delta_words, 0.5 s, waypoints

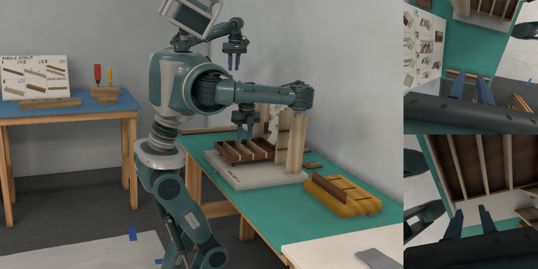R 197 581 1672, 0 100 0, 94 0 34, 33. L 167 354 2066, 0 100 0, -94 0 -34, 24. Base. Camera 744, 1 32 95, 100 -3 0

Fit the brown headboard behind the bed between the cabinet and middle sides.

R right 128 down 9 near 144 tipaway 0 L right 0 B500500500
